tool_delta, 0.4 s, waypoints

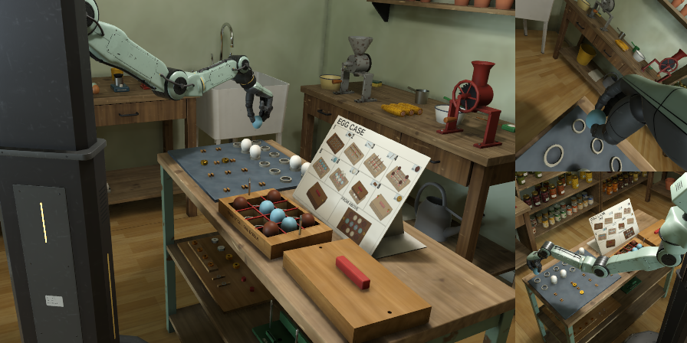R 19 544 1974, 1 100 1, 75 -1 66, 29, tips 19 33 148, 31 82 150, 7 80 149, -14 50 71. Base. Camera 674, 1 37 93, 100 -4 0

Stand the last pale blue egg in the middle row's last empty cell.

R442458469501500513485t501513497i499493498m500494498r500501497 B500500500
